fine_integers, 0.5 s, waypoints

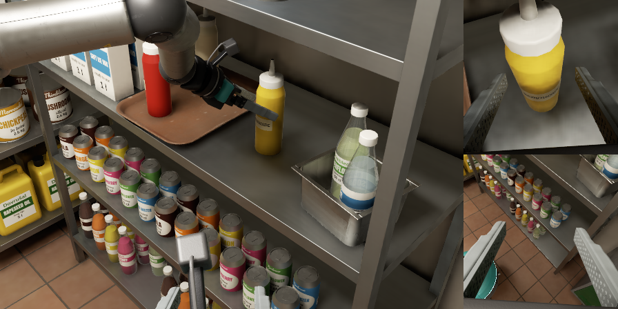R 399 -97 244, 2 82 -58, 100 0 3, 80. L 469 505 123, 71 37 -60, 47 -88 1, 80. Camera 421 -452 693, -1 81 -59, 100 1 0
39886,-9744,24422,-16434,-16638,-8797,8000,46912,50475,12327,-25561,-6448,-12902,7981

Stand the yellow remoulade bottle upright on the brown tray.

39889,-9746,24416,-16431,-16641,-8796,8000,50282,52162,10397,-25584,-6446,-12903,7405
